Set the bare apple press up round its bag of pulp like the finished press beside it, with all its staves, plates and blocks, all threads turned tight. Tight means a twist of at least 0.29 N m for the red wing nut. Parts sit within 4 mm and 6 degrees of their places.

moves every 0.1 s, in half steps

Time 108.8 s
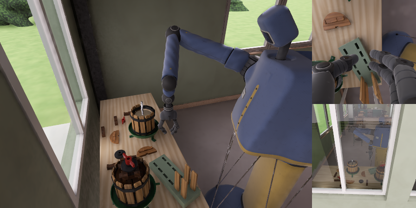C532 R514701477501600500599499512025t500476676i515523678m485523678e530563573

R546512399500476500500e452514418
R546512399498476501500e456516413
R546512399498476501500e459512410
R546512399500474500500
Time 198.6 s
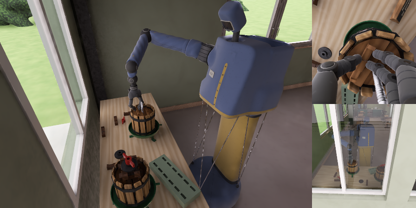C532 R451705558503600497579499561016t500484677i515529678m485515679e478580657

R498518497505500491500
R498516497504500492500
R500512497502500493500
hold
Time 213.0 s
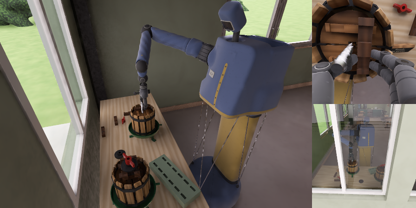C532 R468704565497600503475496597027t500474676i515523678m485524678e481572659

Rt500497500i500503500m500503500
R502494499t500497500i500504500m500504500
R502488499t500494500i500507500m500507500e504492502
R503470498t500496500
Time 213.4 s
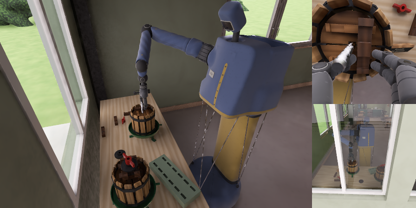C532 R467703565497600503475496597037t500469676i515529678m485529678e481571658

R503450498
R502420499
R502398499500502500500e529452518
R500388497500506500500t500499501
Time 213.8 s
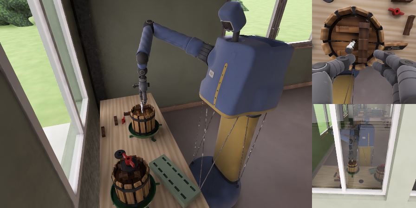C532 R467686565497600503476496597041t500468676i515531678m485531678e485564661

R498390497502514499500
R479414496502526499500
R456446496500534500500
R432492494500536500500e490500487
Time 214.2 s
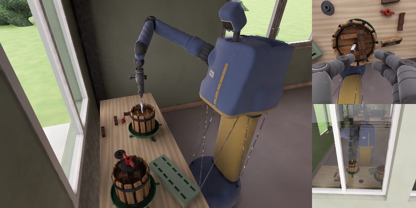C532 R461671565497600503495497600042t500467677i515531678m485531678e489557663

R418528495500536500500e477516477
R410552494498534501500e470528470
R408560492498532501500e468536474
R410562494500532503500e466536468
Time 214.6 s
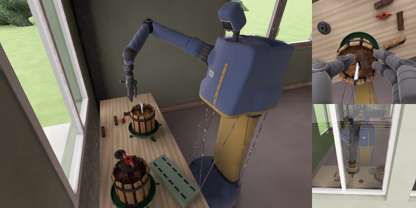C532 R442682563499600503519497598042t500467677i515531678m485531678e483560656

R411564493498532504500e466540466
R411562495498532504500e467542467
R410562494498530504500e466544463
R410562494498530504500e466544458
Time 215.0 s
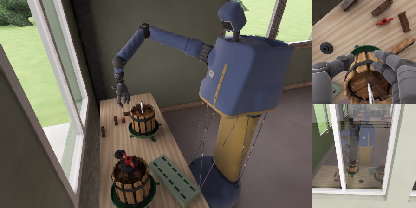C532 R423696562500600502541498591042t500467677i515531678m485531678e476568648

R410564494500532503500e465546454
R410562494500532503500e465548451
R408562492497532502500e465552448
R410564494498532504500
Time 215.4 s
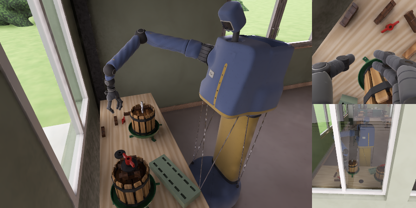C532 R403709561500600501561499579042t500467677i515531678m485531678e469576637

R410562494500530503500
R411564493500530503500
R410564494500532503500
R415570495500534503500
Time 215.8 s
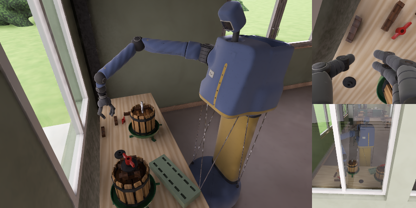C532 R384723560501600501577499564042t500467677i515531678m485531678e462588624

R422576494498534504500
R435588494500534503500
R446594496500534503500
R462602494500534503500
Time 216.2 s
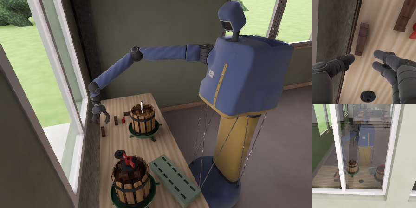C532 R371742559502600500590499543042t500467677i515531678m485531678e458605608

R476602498501532504500
R492586499501524504500
R499560498501514504500
R503532500
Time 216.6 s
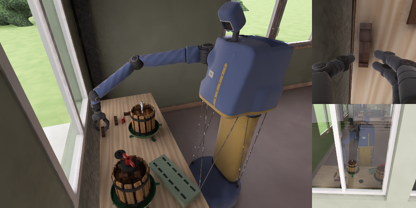C532 R368758559500600500596500529042t500467677i515531678m485531678e458620600

hold
hold
hold
R502510496t500505500i500496500m500496500
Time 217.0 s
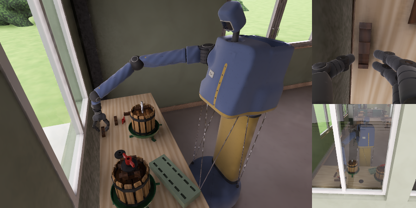C532 R368759559500600500596500529042t500467677i515531678m485531678e458621600

R504524495500498500500t500506500i500495500
R505534494t500506500i500495500m500495500
R505530494t500506500i500495500m500496500
R503518498t500506500i500495500m500496500
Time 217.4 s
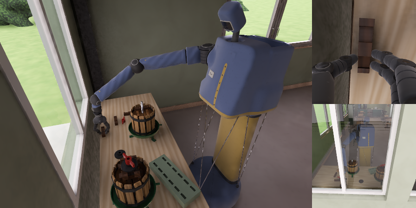C532 R368766558500600500595500530028t500475677i515526678m485526678e458626597

Rt500506500i500495500m500496500
Rt500502499i500499500m500499500
Rt500511495i500491497m500492497
Rt500522490i500483493m500484494
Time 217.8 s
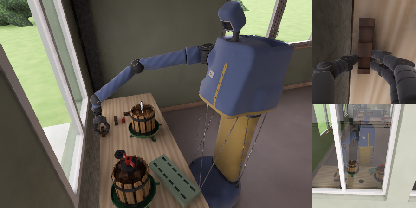C532 R368766558500600500595500530025t500477676i515524678m485525678e458626596

Rt500529487i500477491m500478492
hold
R504492499
R504472499500502500500
R504448499500506500500e495474504
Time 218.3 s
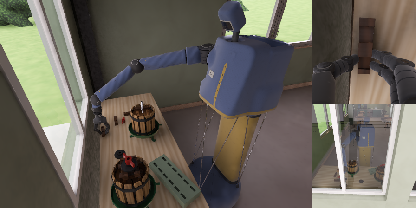C532 R368765558500600500595500530024t500478676i515524678m485524677e458625597

R506416501500516500500e493454518
R510394500500526500500e494444528
R515382496500532500500
R520382497502532499500
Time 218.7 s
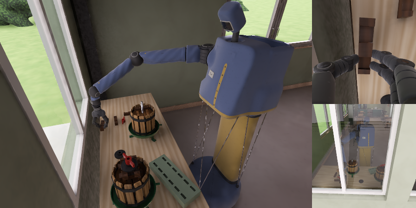C532 R370745557499600500599501514024t500478676i515524678m485524677e458612607

R525384496502534499500
R531386494502536499500
R538388494502536499500
R547388492502536499500e510444533
